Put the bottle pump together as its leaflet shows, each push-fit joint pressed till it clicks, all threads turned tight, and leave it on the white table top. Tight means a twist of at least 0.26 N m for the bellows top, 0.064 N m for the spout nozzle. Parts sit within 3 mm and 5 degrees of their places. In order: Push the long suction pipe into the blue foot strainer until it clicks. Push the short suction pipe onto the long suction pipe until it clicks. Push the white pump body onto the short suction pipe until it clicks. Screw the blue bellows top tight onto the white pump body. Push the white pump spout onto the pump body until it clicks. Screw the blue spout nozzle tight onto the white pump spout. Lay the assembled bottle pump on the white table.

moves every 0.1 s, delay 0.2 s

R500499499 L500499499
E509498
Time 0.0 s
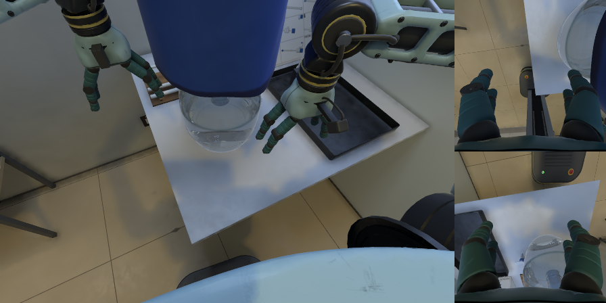C557 R532587318500600500405500469112t519434631i519566631m481566631r481434631e606534295 L444576336500600500595500531112t519566631i519434631m481434631r481566631e403531272 E483557

E533495
L499500498 E566489
L499500498 E600484
E624480
E635478
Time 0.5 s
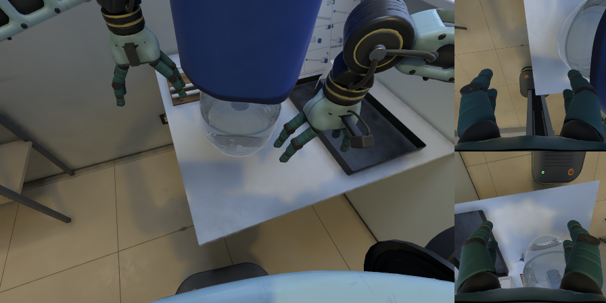C555 R546587311500600500401500485112t519434631i519566631m481566631r481434631e614534277 L461576343500600500599500515112t519566631i519434631m481434631r481566631e411531286 E492555

R499500499 E630479
E609482
E576487
hold
hold
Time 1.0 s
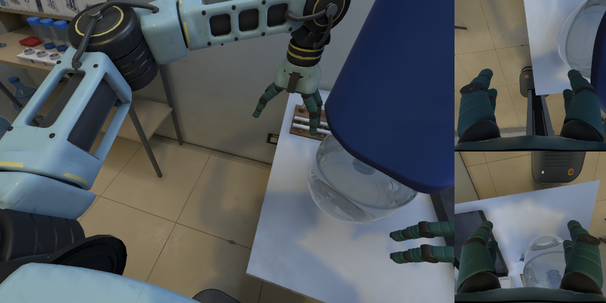C549 R584589264500600500412500548112t519434631i519566631m481566631r481434631e618536195 L537578341500600500588500452112t519566631i519434631m481434631r481566631e462533327 E529549

hold
hold
hold
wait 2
L491493489500507500500t500488500i500512500m500512500r500488500
L482485477500514500500
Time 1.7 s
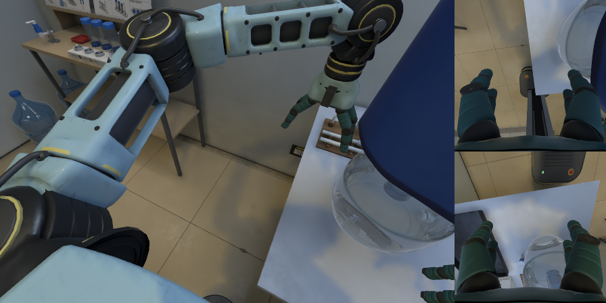C548 R587590255500600500418500557112t519434631i519566631m481566631r481434631e614537184 L548578336500600500582500443112t519566631i519434631m481434631r481566631e472534330 E535548

L472477462500521500500t500489500i500511500m500511500r500489500
L466473451500525500500t500489499i500510499m500510499r500490499
L463473443500526500500t500489500i500511500m500511500r500489500
L463475439500524500500t500489500i500511500m500511500r500489500
L464479436499519501500t500488500i500512500m500512500r500488500
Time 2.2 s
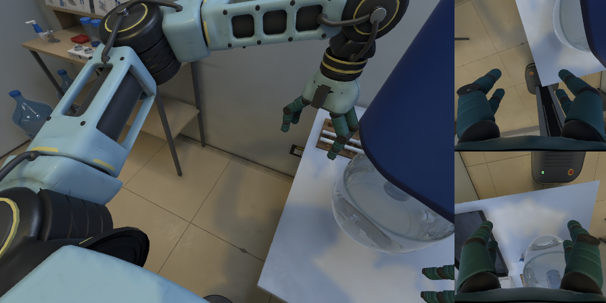C548 R587589255500600500418500557112t519434631i519566631m481566631r481434631e614537183 L540572324500600500568500426084t519549631i519449631m481449631r481551631e466531331 E535548

L467482436499514501500t500488500i500511500m500511500r500489500e490486496
L472487444499509502500t500488500i500511500m500511500r500489500
L479491457499506501500t500488500i500512500m500512500r500488500
L487495473t500489500i500512500m500512500r500488500
Lt500495500i500511500m500511500r500489500
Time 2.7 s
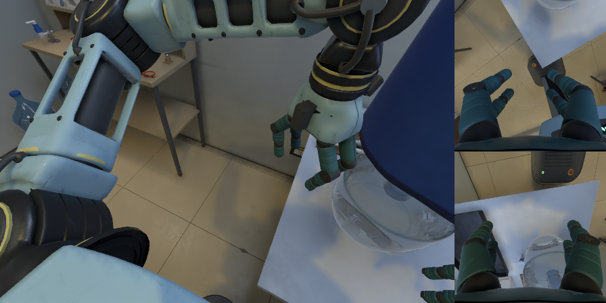C548 R587590255500600500418500557112t519434631i519566631m481566631r481434631e614537184 L528564301501600501549501413050t519531631i519465631m481465631r481535631e459527330 E535548

Lt500496500i500506500m500506500r500494500
Lt500497499i500504499m500504499r500496499
Lt500491498i500511497m500511497r500489497
Lt500499500i500502500m500502500r500498500
Lt500502501
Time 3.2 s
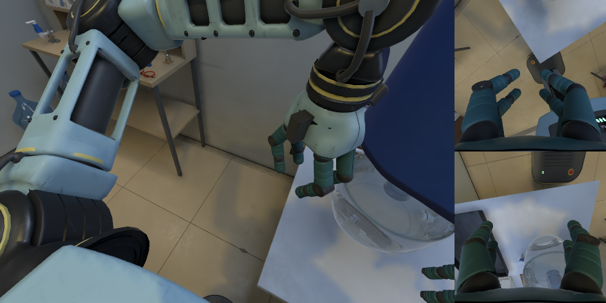C548 R587590255500600500418500557112t519434631i519566631m481566631r481434631e614537184 L526563296500600500548500412028t519521631i519477631m481477631r481523631e459525330 E535548

hold
L498499499
Lt500501500
Li500499500m500499500r500501500
hold
hold
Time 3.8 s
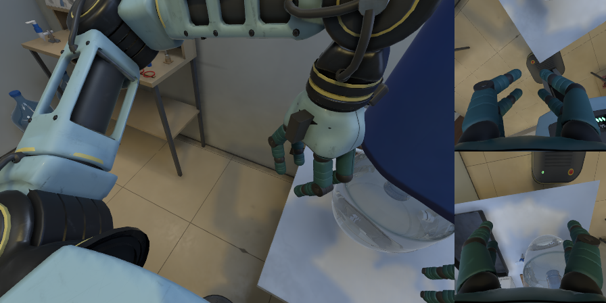C548 R587590255500600500418500557112t519434631i519566631m481566631r481434631e614537184 L525563296500600500548500412027t519522631i519479631m481479631r481521631e459525330 E535548

B500501499
B500505495
B500510489
L497500500 B500515483
B501521477
B501526471
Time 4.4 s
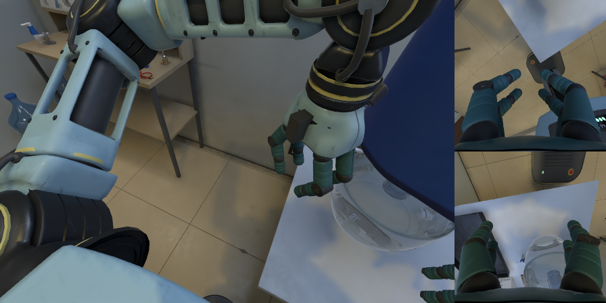C548 R587590255500600500418500557112t519434631i519566631m481566631r481434631e615537184 L525563296500600500548500412028t519522631i519478631m481478631r481522631e458525329 E535548

B501531465
B502536460
B502541455
B502545450
B503549446
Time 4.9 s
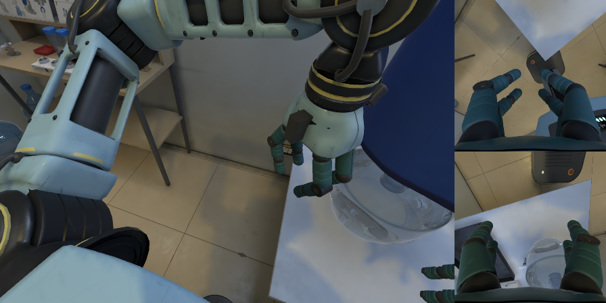C548 R587590255500600500418500557112t519434631i519566631m481566631r481434631e616537185 L525563296500600500548500412028t519522631i519478631m481478631r481522631e459525328 E535548

B504553441
B504557437
B504561433
R498499500 B504564429
B505566426
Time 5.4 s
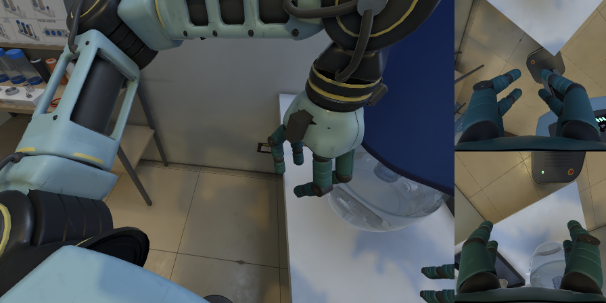C548 R587590255500600500418500557112t519434631i519566631m481566631r481434631e617536185 L525563296500600500548500412028t519522631i519478631m481478631r481522631e459525327 E535548

B505569424
B506571421
B506573419
B506574418
B506575417
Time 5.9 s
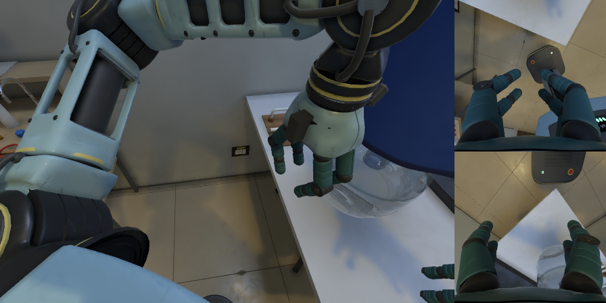C548 R587590255500600500418500557112t519434631i519566631m481566631r481434631e619537186 L525563296500600500548500412028t519522631i519478631m481478631r481522631e459525327 E535548

B507575416
B507576415
B506576415
B506575416
B506574418
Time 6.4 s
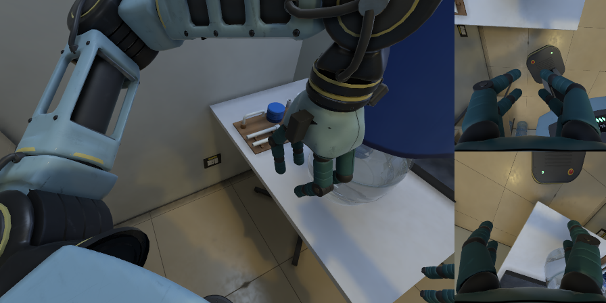C548 R587590255500600500418500557112t519434631i519566631m481566631r481434631e619537186 L526563296500600500548500412028t519522631i519478631m481478631r481522631e459525327 E535548

B506573419
B506572420
B506570423
B505567426
B505564429
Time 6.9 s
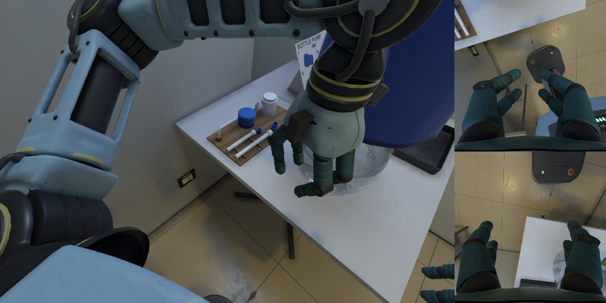C548 R587590255500600500418500557112t519434631i519566631m481566631r481434631e619537186 L526563296500600500548500412028t519522631i519478631m481478631r481522631e459525327 E535548

B505561431
B504558435
B503554440
B503550445
B503546449
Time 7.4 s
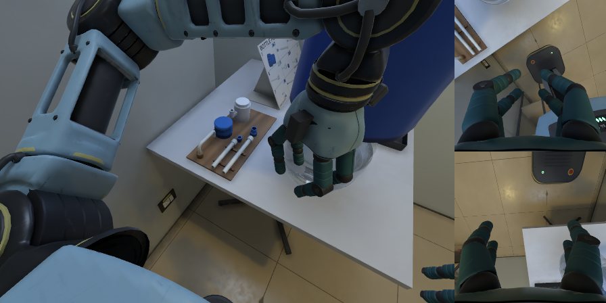C548 R587590255500600500418500557112t519434631i519566631m481566631r481434631e618537185 L525563296500600500548500412028t519522631i519478631m481478631r481522631e459525327 E535548

B502542453
B501537458
B501532464
B501527470
B501522476
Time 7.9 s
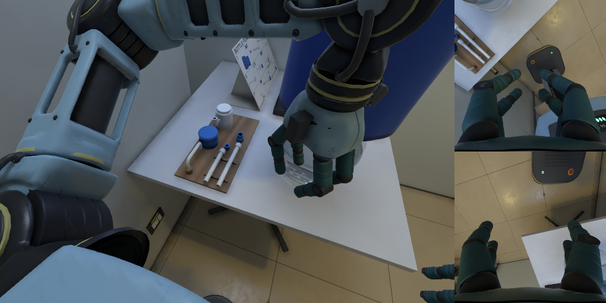C548 R587589255500600500418500557112t519434631i519566631m481566631r481434631e617537184 L525563295500600500548500412028t519522631i519478631m481478631r481522631e459525328 E535548

B501517481
B500512487
B500506493
hold
hold
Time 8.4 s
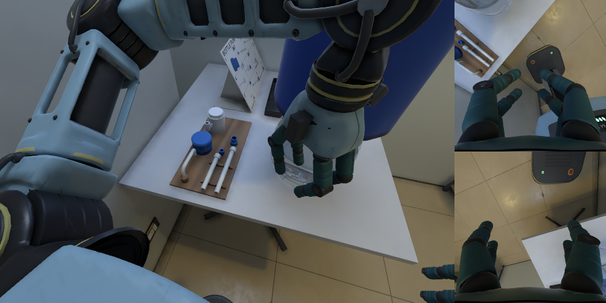C548 R587590255500600500418500557112t519434631i519566631m481566631r481434631e615536183 L525563295500600500548500412028t519522631i519478631m481478631r481522631e459525329 E535548

hold
hold
hold
R497494504501488499500t500506500i500494500m500494500r500506500 L489504512500496500500
R497489508503475499500t500512500i500488500m500488500r500512500 L479509525500492501500
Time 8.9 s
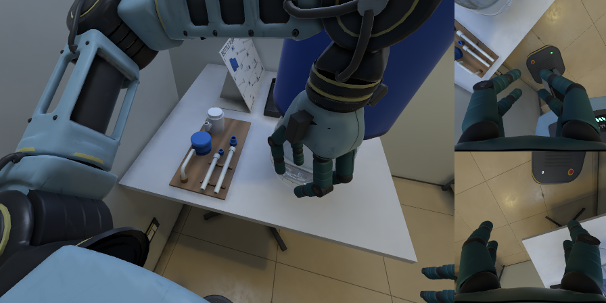C548 R587590255500600500418500557112t519434631i519566631m481566631r481434631e614537184 L525563295500600500548500412028t519522631i519478631m481478631r481522631e459525330 E535548

R495483514504459498500t500511500 L467516541501487501500
R494478518505448497500t500511500i500489500m500489500r500511500 L459521552501483502500
R497476520506440496500t500511500i500489500m500489500r500511500e499489510 L456527559501480502500
R501475519506437495500t500511500i500489500m500489500r500511500 L457531562501478502500
R506476518506437493500t500511500i500490500m500490500r500510500 L460537562502477503500
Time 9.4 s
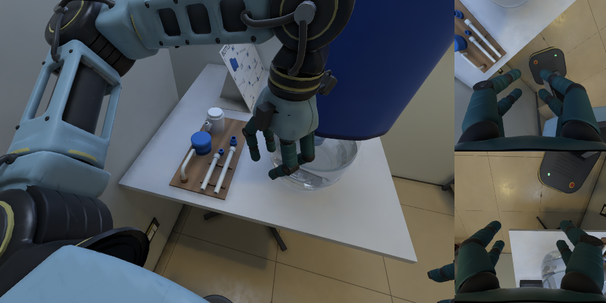C548 R586584260501600504401500515088t519449631i519552632m481552632r481448632e614535186 L516568308499600500560501420028t519522631i519478631m481478631r481522631e448530332 E535548

R510477517506437492500t500511500i500490500m500490500r500510500 L465541561502477503500e459522494
R516479516506437491500t500511500i500489500m500489500r500511500 L471546559503476503500
R521479515506436490500t500512500i500489500m500489500r500511500 L476550558503476503500
R526480513505437488500t500512499i500489499m500489499r500511499 L483556555503476503500
R530481512505437487500t500506499i500488499m500488499r500512499e500502497 L489560552504477503500
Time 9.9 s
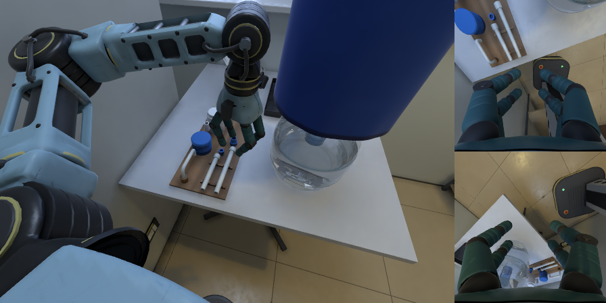C548 R590575267502599514425510434055t519466632i519537632m481537632r481463632e614532188 L502584333496600500582504443028t519522631i519478631m481478631r481522631e429540330 E535548

R535482511505437486500t500505500i500494500m500494500r500506500e500502496 L494562545504479502500
R540483510505437485500i500495500m500495500r500505500 L496561536504483502500
R545484508505438483500t500503499i500496499m500496499r500504499 L498551523503488501500
R546486507505441483500t500510497i500484496m500484496r500516496 L499538512
R540489505504452485500t500504499i500495499m500495499r500505499 L500522505
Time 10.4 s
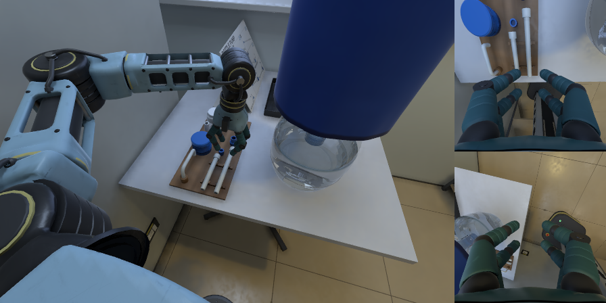C548 R603568273503597523505523403033t519476631i519525631m481525631r481475631e614534187 L498608351492600501595508469028t519522631i519478631m481478631r481522631e428548331 E535548

R530491503503464488500t500498501i500502501m500502501r500498501 L500511501
R518495501502479492500
R508497500501489496500t500496501
hold
hold
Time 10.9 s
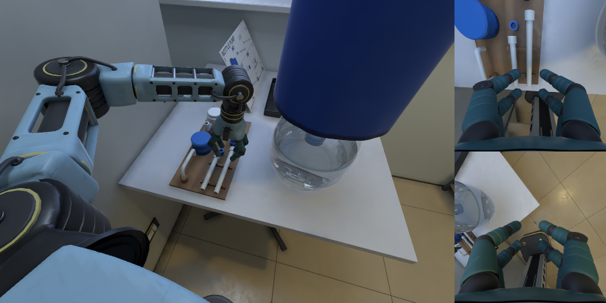C548 R617564275504596529559521422028t519478631i519522631m481522631r481478631e615536186 L498615354491600502596509472028t519522631i519478631m481478631r481522631e429551332 E535548

hold
hold
L498510500
L497521500
L495534500
L494541500
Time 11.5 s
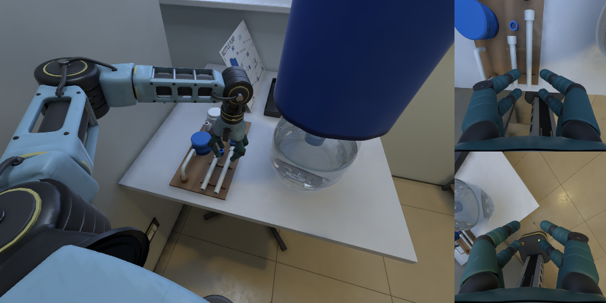C548 R617564275504596529561521423030t519477631i519523631m481523631r481477631e615536186 L498617354491600502596509472028t519522631i519478631m481478631r481522631e429551332 E535548

L494545500
L494546500501501499500
L495542500
L496536500
L497528500e505507501
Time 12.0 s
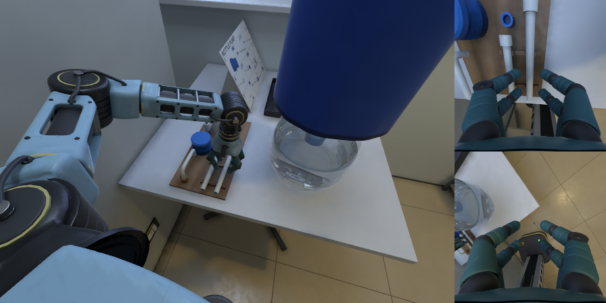C548 R617564275504596529561521423030t519477631i519523631m481523631r481477631e615536186 L496634354491600502596509472028t519522631i519478631m481478631r481522631e430556332 E535548

L497522500e504503501
L498513500e504502501
hold
hold
hold
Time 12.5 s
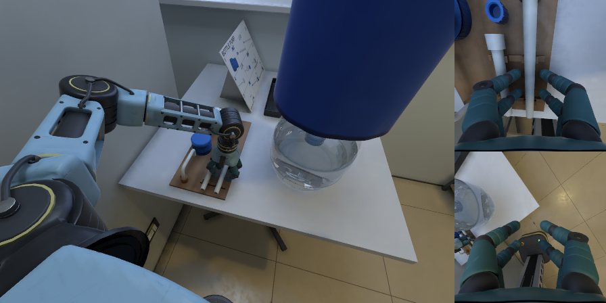C548 R617564275504596529561521423030t519477631i519523631m481523631r481477631e615536186 L495644354492600503596509472028t519522631i519478631m481478631r481522631e431559332 E535548

hold
L500500498t500495500i500505500m500505500r500495500
L499501498499500500500
Lt500495500i500505500m500505500r500495500
L499500499t500495500i500505500m500505500r500495500
Lt500495500i500505500m500505500r500495500
Lt500495500i500505500m500505500r500495500
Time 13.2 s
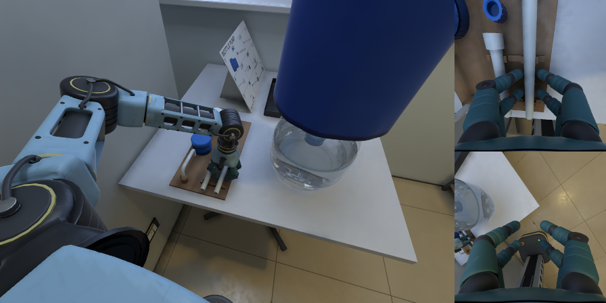C548 R617564275504596529561521423030t519477631i519523631m481523631r481477631e615536186 L495645354492600502596508472019t519517631i519482631m481482631r481518631e431560332 E535548

Lt500499500i500501500m500501500r500495500
Lt500488495i500519492m500519492r500482492
Lt500476486i500535477m500535477r500466478
L500498499t500468479i500545463m500545463r500457464
L500492499t500470480i500544464r500458465
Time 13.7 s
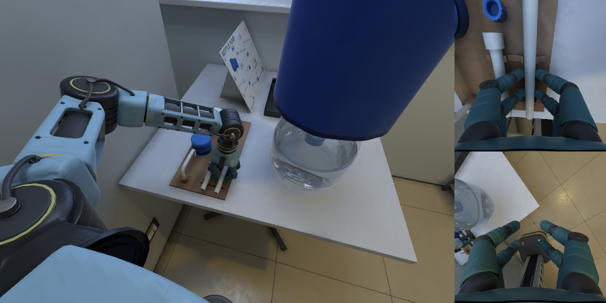C548 R617564275504596529561521423030t519477631i519523631m481523631r481477631e615536186 L495645354492600502596508472011t519513631i519486632m481485632r481513632e431560332 E535548

L500484499501499500500t500471481r500459466
L500475501503499501500
L500468503508498501500
L502464509518495503500
L503462514530492504500
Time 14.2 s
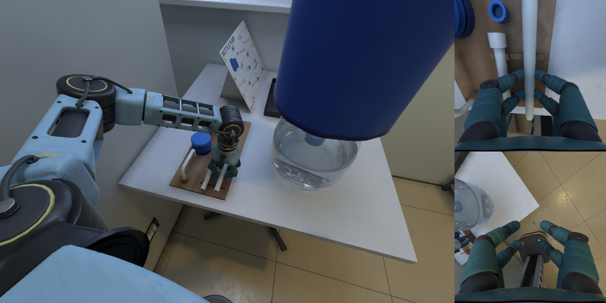C548 R617564275504596529561521423030t519477631i519523631m481523631r481477631e615536186 L495641354492600503596509472008t519511630i519487631m481487631r481511630e431559332 E535548

L505462520539489504500
L506463523545488503500
L506465526548489500500
L506468527549490499500
L505471529549492497500e525501506
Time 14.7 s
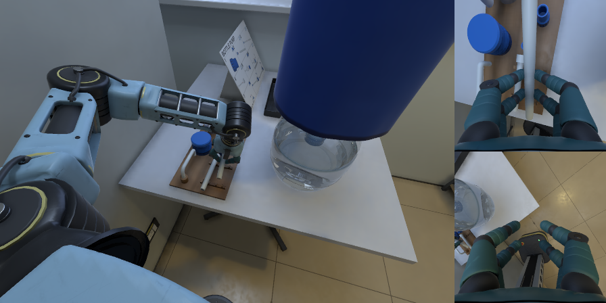C548 R617564275504596529561521423030t519477631i519523631m481523631r481477631e615536186 L496626361485591539597521489008t519511630i519487631m481487631r481511630e431554332 E535548

L505473530549493496500
L504476531549495494500
Re500500501 L504480531549496494500e542493506
L503486530546499493500t500472482r500460467e557481504
L503491530542500494500e566480501
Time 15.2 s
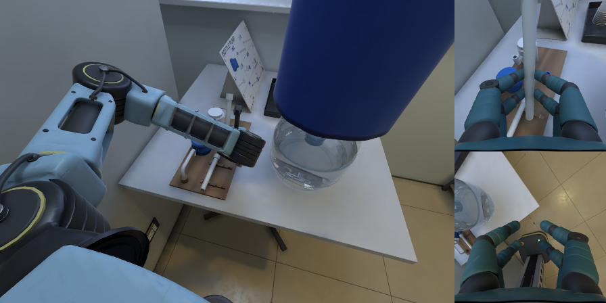C548 R617564275504596529561521423030t519477631i519523631m481523631r481477631e615536186 L497614374479549584597517514008t519511630i519487631m481487631r481511630e439555334 E535548

Re499497500 L503504525531501496500e557495499
Re499496500 L503517518519501497500e543511496
L503522511
L502522505
L501515502501500500500
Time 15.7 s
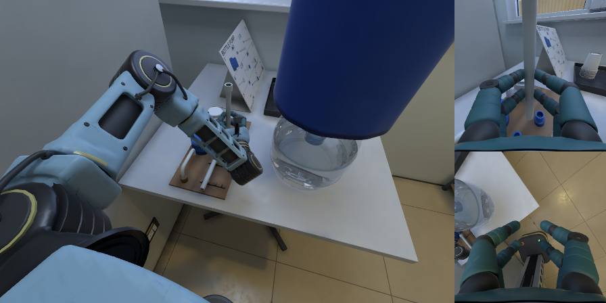C548 R617564275504596529561521423030t519477631i519523631m481523631r481477631e614535186 L499611385480503598598501520008t519511630i519487631m481487631r481511630e460551335 E535548

hold
hold
L499501500
hold
hold
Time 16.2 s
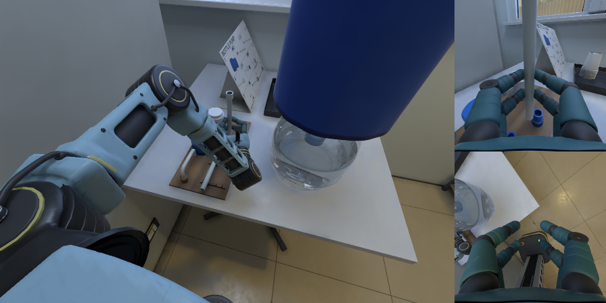C548 R617564275504595529561521423030t519477631i519523631m481523631r481477631e614535186 L500618387480500598598500520008t519511630i519487631m481487631r481511630e464556334 E535548

L502501504t500473483i500544463m500544463
L505501509
L508502513
L509502514500501501500
L509502512
L506502509
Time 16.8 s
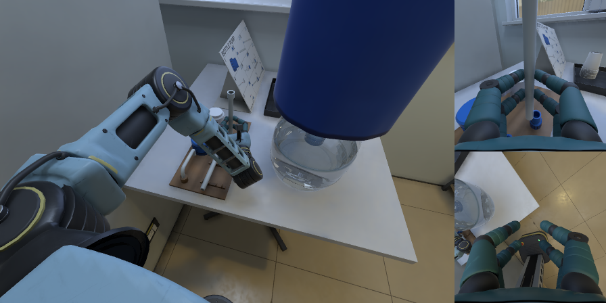C548 R617564275504596529561521423030t519477631i519523631m481523631r481477631e614535186 L501618389480500598598500520008t519511630i519487631m481487631r481511630e465557334 E535548

L503503505
L501504502
L500505500
L500506500
L499507500
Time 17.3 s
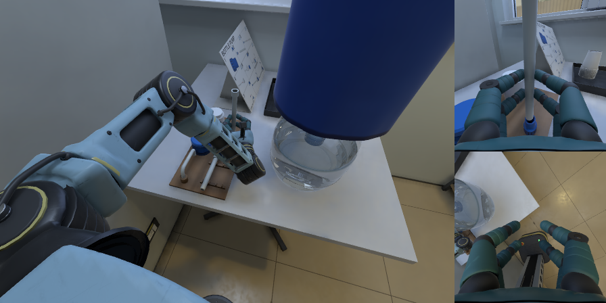C548 R617564275504596529561521423030t519477631i519523631m481523631r481477631e614535186 L504620393481500598598501519008t519511630i519487631m481487631r481511630e467559334 E535548

L499508500
L499509499
L499509499
hold
hold
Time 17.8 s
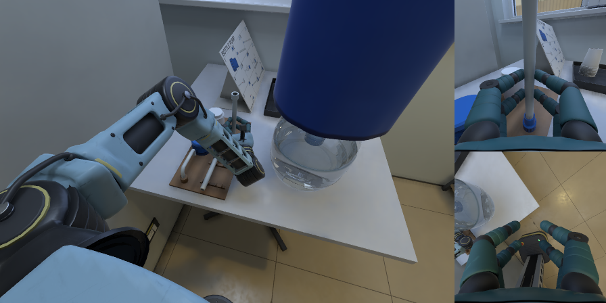C548 R617564275504596529561521423030t519477631i519523631m481523631r481477631e614535186 L504623393481500598598501519008t519511630i519487631m481487631r481511630e468561333 E535548

hold
hold
L499503500
L499506500
L499508500
L499510499
